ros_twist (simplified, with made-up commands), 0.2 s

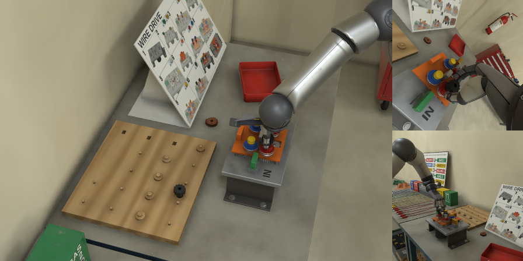R 450 -200 153, -1 0 -100, -12 -99 0, 35, tips 13 15 104, 20 63 105, 6 63 105, -8 34 55. Base. Camera 534 732 1075, 7 -71 -70, -99 -10 1

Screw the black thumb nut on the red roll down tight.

twist: {linear: {x: 0.002, y: 0.000, z: 0.001}, angular: {x: 0.02, y: -0.02, z: 2.05}}
gripper: {position: 0.035}
thumb: {thumb_x: 0.000, thumb_y: 0.000, thumb_z: 0.000}
index: {index_x: 0.000, index_y: 0.000, index_z: 0.000}
middle: {middle_x: 0.000, middle_y: 0.000, middle_z: 0.000}
ring: {ring_x: 0.000, ring_y: 0.000, ring_z: 0.000}
cmd_vel: {linear: {x: 0.000, y: 0.000}, angular: {z: 0.00}}
